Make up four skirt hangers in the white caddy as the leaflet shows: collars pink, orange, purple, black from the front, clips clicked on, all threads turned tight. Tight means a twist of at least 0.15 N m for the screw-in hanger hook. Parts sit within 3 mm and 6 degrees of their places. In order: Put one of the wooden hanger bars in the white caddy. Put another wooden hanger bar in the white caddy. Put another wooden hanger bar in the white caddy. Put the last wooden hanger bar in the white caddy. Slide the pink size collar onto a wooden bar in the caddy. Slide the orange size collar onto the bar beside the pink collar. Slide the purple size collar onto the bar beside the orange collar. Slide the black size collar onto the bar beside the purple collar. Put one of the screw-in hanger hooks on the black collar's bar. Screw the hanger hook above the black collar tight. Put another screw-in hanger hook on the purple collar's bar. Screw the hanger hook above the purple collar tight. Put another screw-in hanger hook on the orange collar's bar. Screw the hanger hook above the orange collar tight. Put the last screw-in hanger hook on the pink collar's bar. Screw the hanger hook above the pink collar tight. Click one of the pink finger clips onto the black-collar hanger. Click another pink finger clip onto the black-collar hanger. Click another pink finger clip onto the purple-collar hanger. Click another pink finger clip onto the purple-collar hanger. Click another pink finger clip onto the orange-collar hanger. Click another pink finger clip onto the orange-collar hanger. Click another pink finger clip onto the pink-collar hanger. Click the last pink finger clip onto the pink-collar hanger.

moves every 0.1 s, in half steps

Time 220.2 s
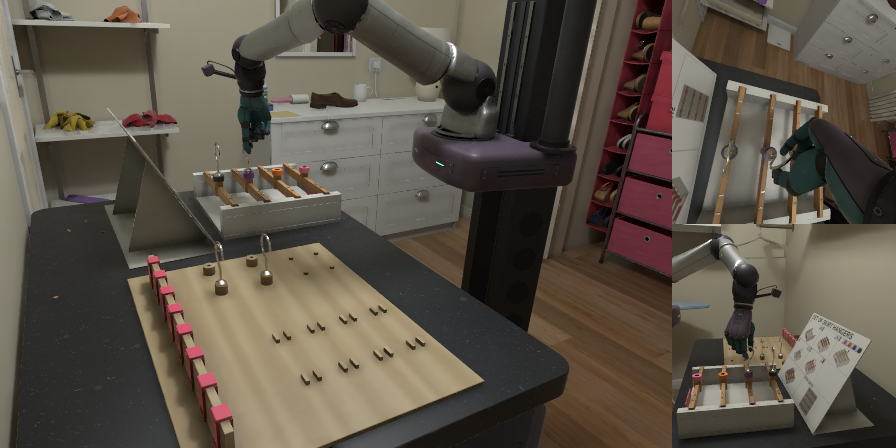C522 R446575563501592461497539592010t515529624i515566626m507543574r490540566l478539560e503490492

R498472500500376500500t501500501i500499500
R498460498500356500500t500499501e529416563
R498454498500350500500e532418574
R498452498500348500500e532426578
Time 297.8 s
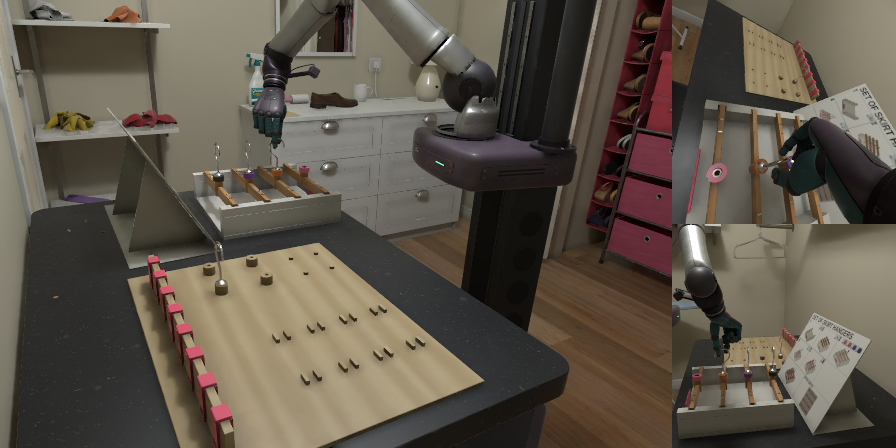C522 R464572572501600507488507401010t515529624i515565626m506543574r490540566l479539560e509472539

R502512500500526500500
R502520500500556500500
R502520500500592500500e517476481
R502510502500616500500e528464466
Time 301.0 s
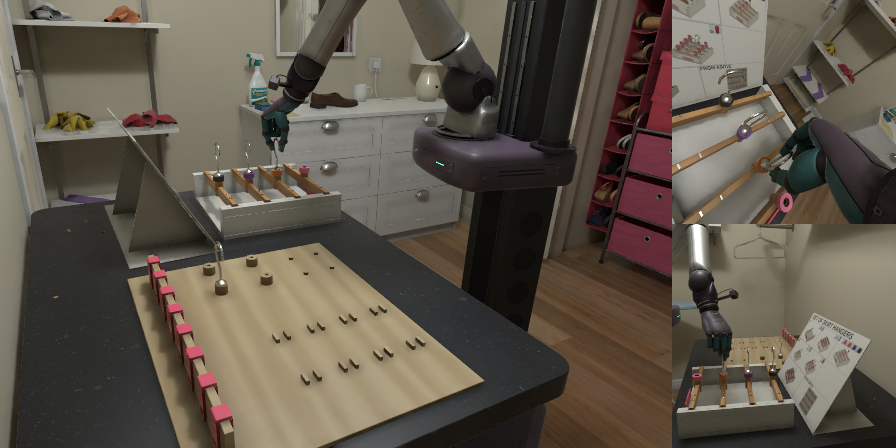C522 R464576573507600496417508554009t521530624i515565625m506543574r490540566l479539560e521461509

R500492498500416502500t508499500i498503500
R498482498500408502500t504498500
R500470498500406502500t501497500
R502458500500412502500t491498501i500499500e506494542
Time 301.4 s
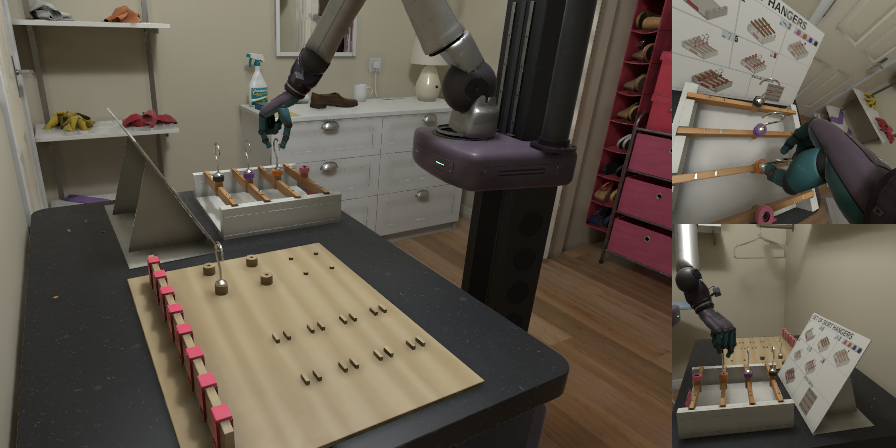C522 R464573573507600500400507505013t526528624i515568625m506543574r490540566l479539560e523457523

R502448498500430502500t489498501
R502440496500458500500
R501440480500480500500
R497448448498492500500
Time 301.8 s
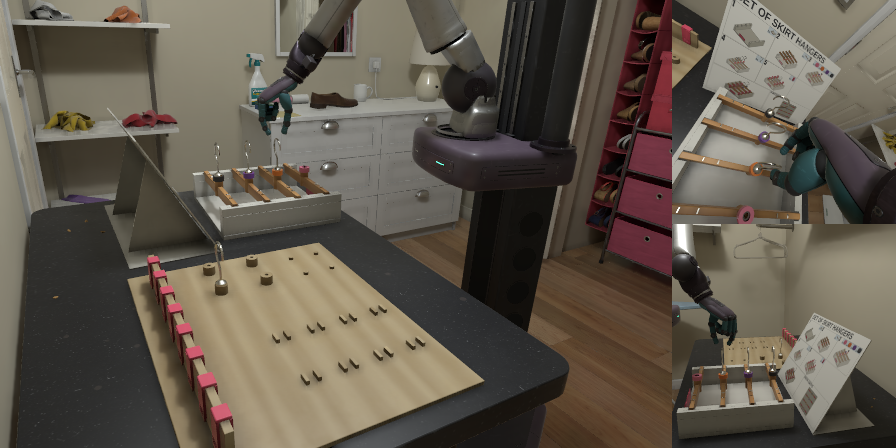C522 R464563571507600502402507480014t516526625i515567625m506543574r490540566l479539560e527455525

R491462410498496500500
R485482373500494500500
R484498351500492502500e547480447
R483510341500490502500e537488450
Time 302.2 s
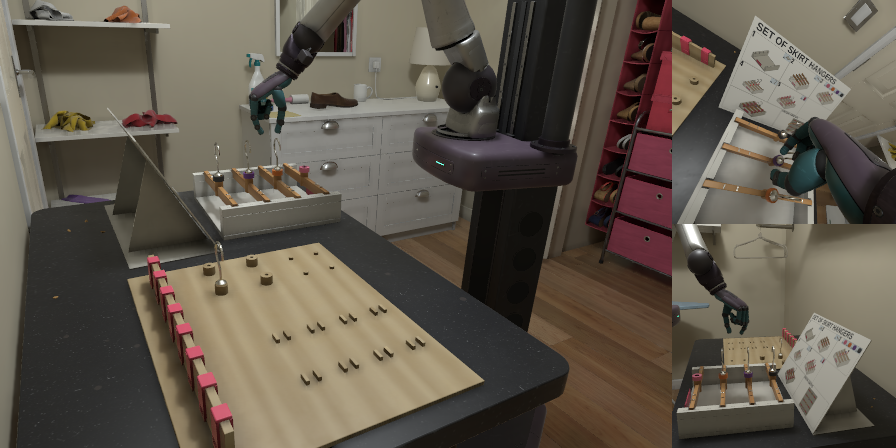C522 R461560550506600502403506477014t516526625i515567625m506543574r490540566l479539560e535451518

R483518339498488504500e528494454
R483522339498488504500
R483526339498486504500
R483528339498486504500
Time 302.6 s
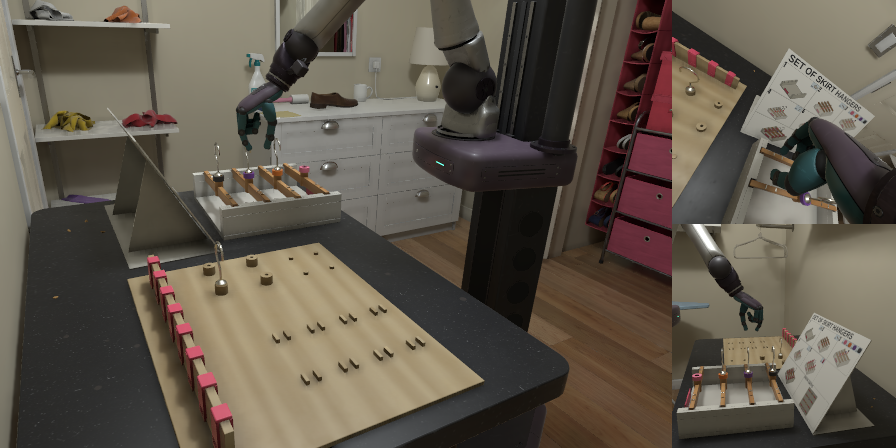C522 R458564522504600502405504470014t516526625i515567625m506543574r490540566l479539560e539450510

R483530339498486502500
R483532341498486504500e489518449
R483532341498486504500
R485534341498486504500
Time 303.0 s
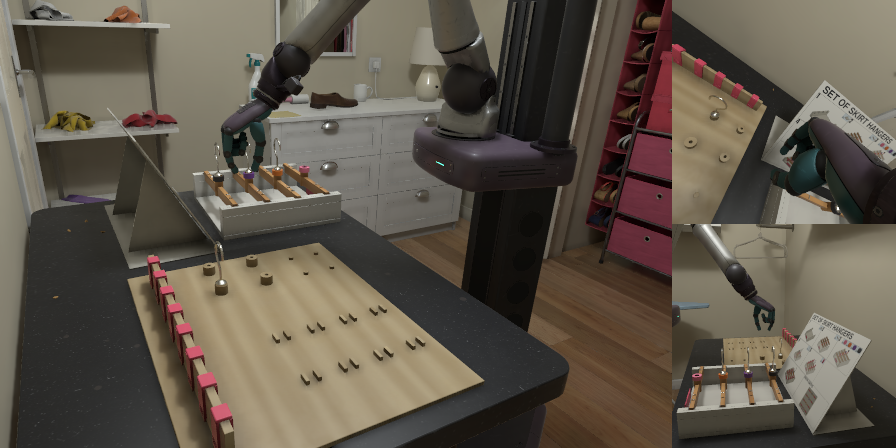C522 R455570495502600501408503462014t516526625i515567625m506543574r490540566l479539560e538453502

R483534341498486504500
R484536343498488502500
R484538347498490502500e480544427
R484540357498492502500e484550423
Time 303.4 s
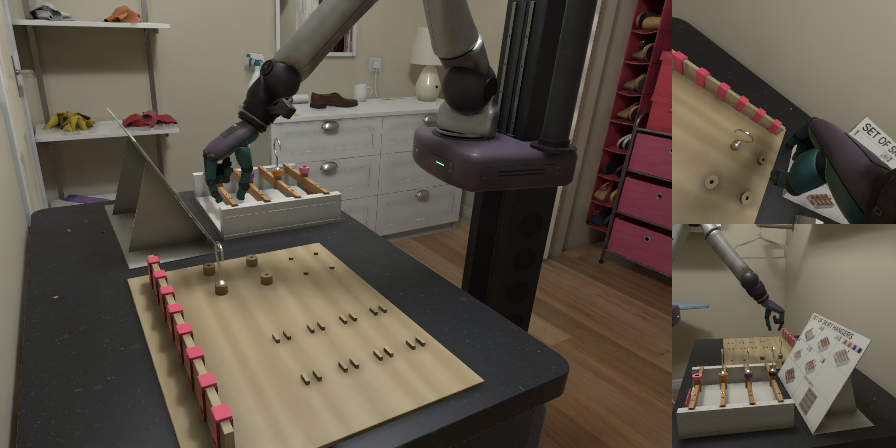C522 R452577468501600501410501456014t516526625i515567625m506543574r490540566l479539560e534459491

R487540376498494502500e484550431
R491542408498496502500e481544451
R495536442e480532471
R497524472e485520487
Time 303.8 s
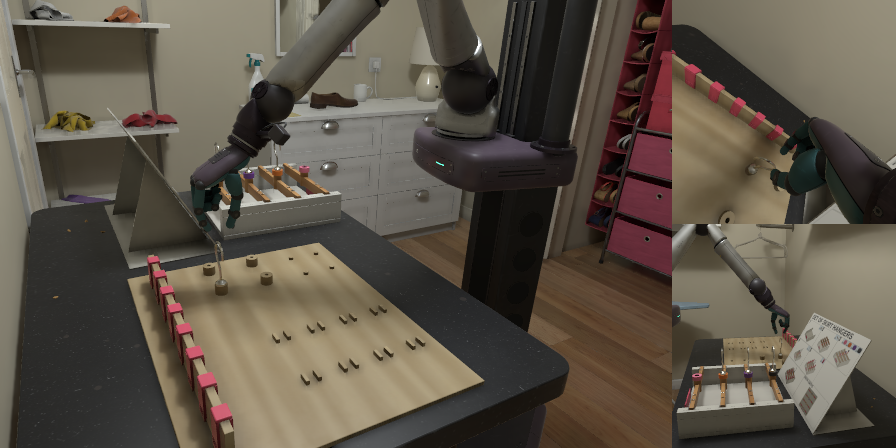C522 R450584453501600500411501453014t516526625i515567625m506543574r490540566l479539560e532466481

Re492508496
hold
hold
R502498504
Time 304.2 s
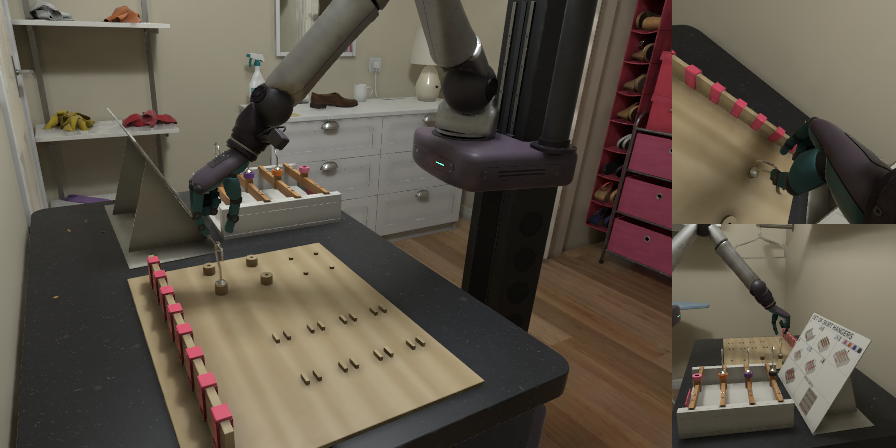C522 R450585452500600500411500453014t516526625i515567625m506543574r490540566l479539560e531467481

hold
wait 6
R500498504
hold
hold
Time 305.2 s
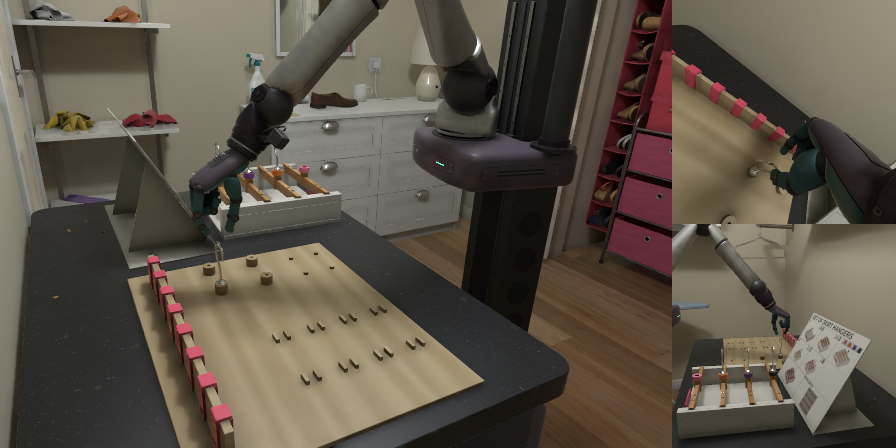C522 R450584453500600500411500454014t516526625i515567625m506543574r490540566l479539560e531467481

R500498504
hold
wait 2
R502514502
R504528502
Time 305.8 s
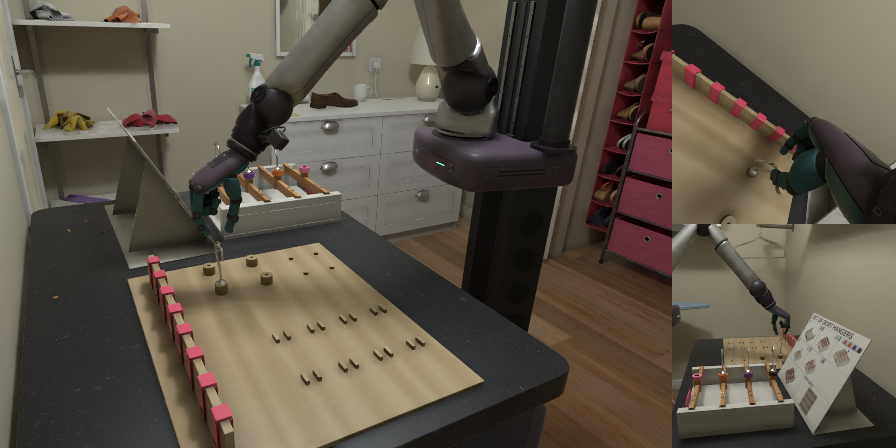C522 R450585453500600500411500454014t516526625i515567625m506543574r490540566l479539560e530467482

R504538502
R504536502e474516505
R502522502e484514499
R502510504500498502500e492508498
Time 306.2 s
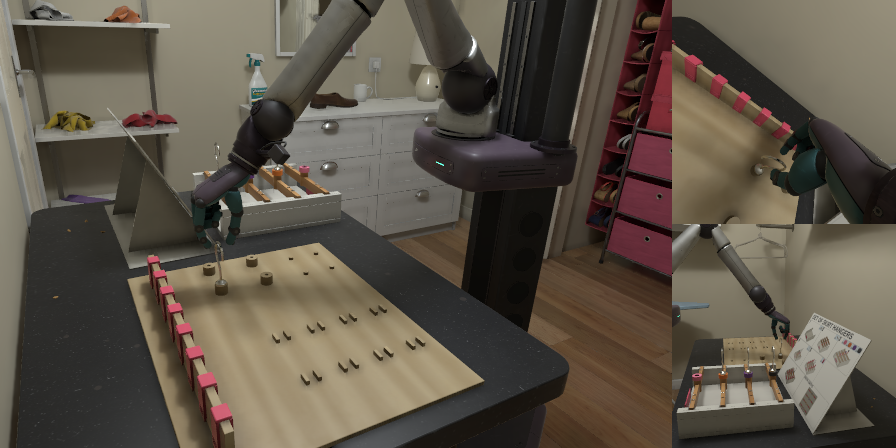C522 R450591453500600500411500453014t516526625i515567625m506543574r490540566l479539560e526470483

Re496504500
hold
hold
hold
Rt499506500i500494500
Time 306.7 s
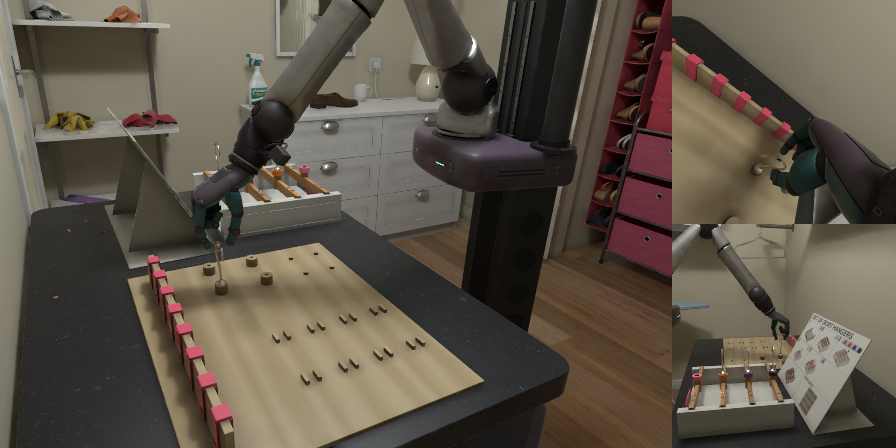C522 R450591453500600500412500453014t516526625i515567625m506543574r490540566l479539560e525470483

hold
Rt500506500i501494500
Rt500506500i501494500
Rt500506500i501494500
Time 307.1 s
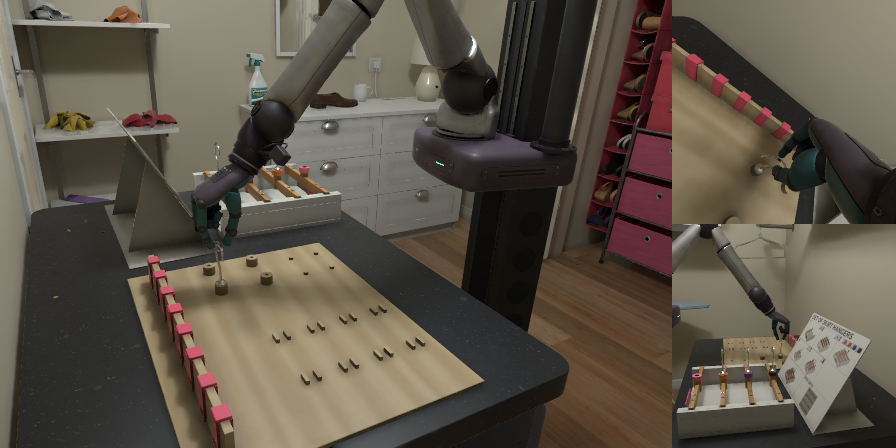C522 R450591453500600500412500453003t515533625i516560626m506543574r490540566l479539560e525470483

Rt500506500i501494500
Rt500506500i501494500
Rt500506499i501494499
Rt500505498i500495498r500500499
